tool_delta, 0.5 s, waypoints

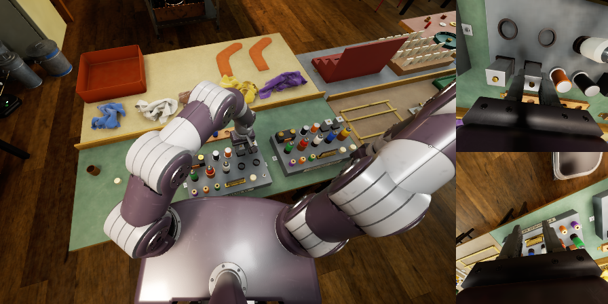R 449 635 266, 1 100 1, -100 1 -1, 41. L 59 762 428, 0 100 1, -97 0 -26, 30. Base. Head 0 62. Camera 867, 0 88 47, 100 0 0

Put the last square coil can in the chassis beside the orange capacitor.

R497499501500500500500 L501501504499500500490 B500500500 E500500
